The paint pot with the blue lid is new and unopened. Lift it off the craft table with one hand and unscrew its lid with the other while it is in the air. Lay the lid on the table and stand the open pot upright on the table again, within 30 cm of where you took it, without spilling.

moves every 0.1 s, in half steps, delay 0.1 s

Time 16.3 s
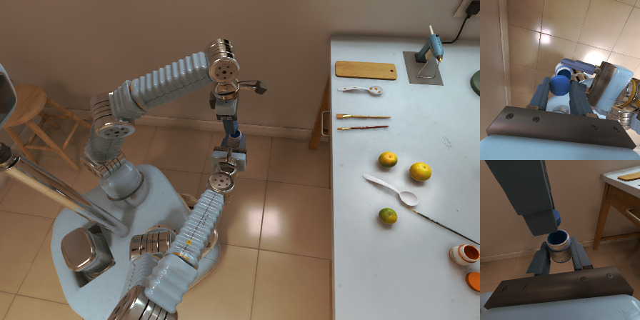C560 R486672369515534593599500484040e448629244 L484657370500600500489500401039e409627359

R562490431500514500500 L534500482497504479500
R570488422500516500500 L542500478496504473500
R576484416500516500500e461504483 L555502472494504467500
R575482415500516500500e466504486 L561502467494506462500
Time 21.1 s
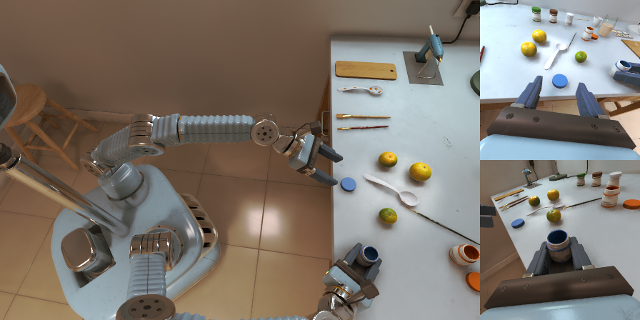C560 R566671280565534567572500430041e449631241 L554661332583546468464500407071e427643354

L465466512
R497500501 L481482506
hold
L499496502
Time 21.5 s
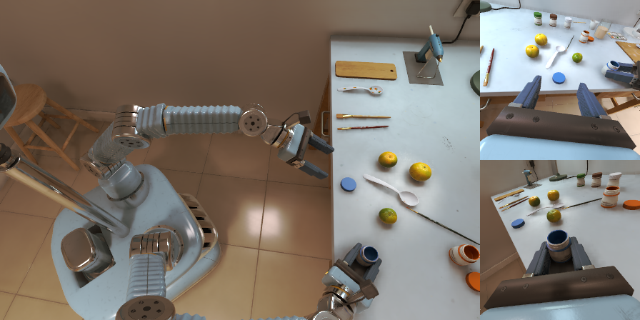C560 R566671280566534568572500430041e449632241 L548656334583547468464500407071e419635356

hold
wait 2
R497502501499500502522
R496502499
R488492489
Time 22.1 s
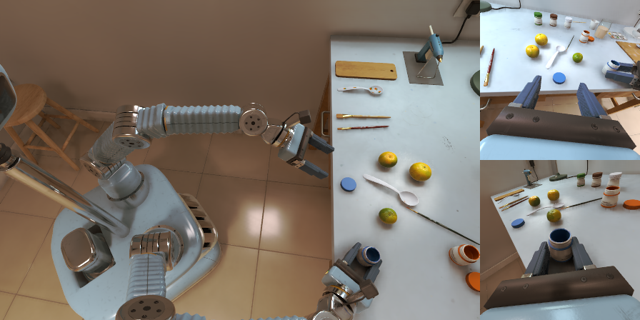C560 R566671280565534567572500430051e449632241 L548655334583547468464500407071e420636356

R477474480
R467454470
R462438464
R462422464
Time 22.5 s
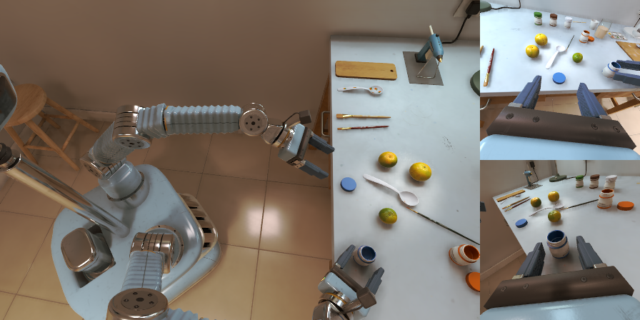C560 R561666275565535567572500430063e446628244 L548655334583547468464500407071e420636356

R465412466
R468416473500498500500
R471428478
R482454488
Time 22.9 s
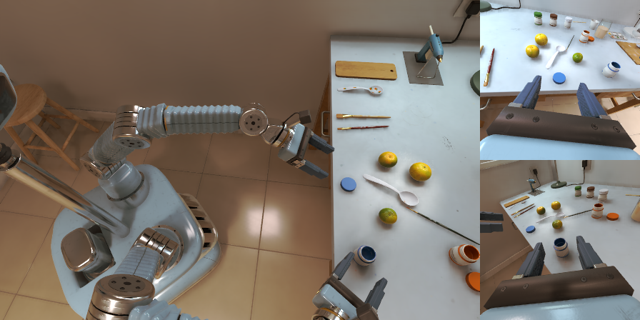C560 R555650268565535567572500430063e440624249 L548655334583547468464500407071e420636356

hold
hold
hold
hold
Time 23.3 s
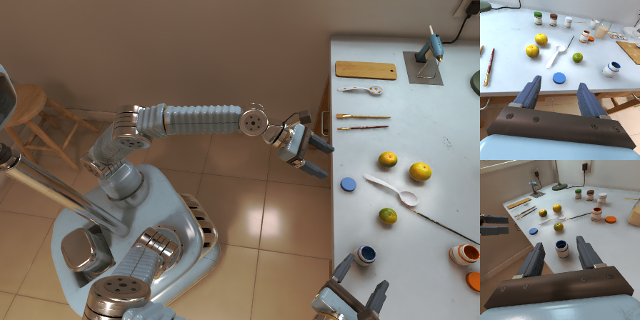C560 R554647267565535568572500431063e438624249 L548655334583547468464500407071e420636356

hold
hold
hold
hold
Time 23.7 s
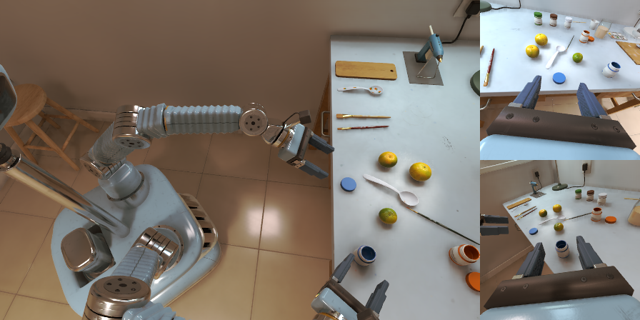C560 R554647267565535568572500431063e438624249 L548655334583547468464500407071e420636356

hold
hold
hold
hold
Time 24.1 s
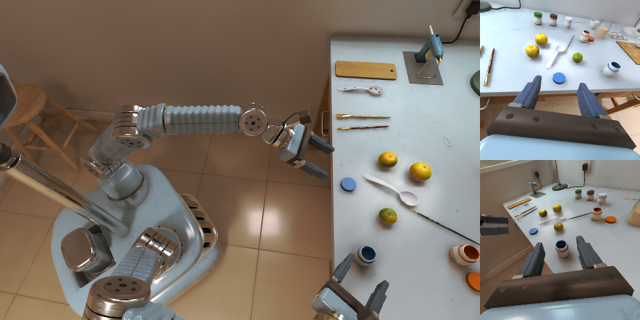C560 R554647267565535568572500431063e438624249 L548655334583547468464500407071e420636356

hold
hold
hold
hold
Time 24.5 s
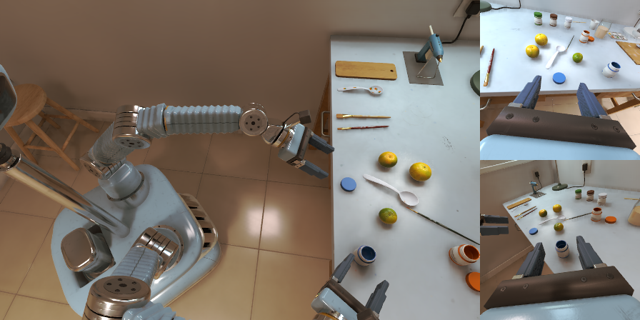C560 R554647267565535568572500431063e438624249 L548655334583547468464500407071e420636356

done
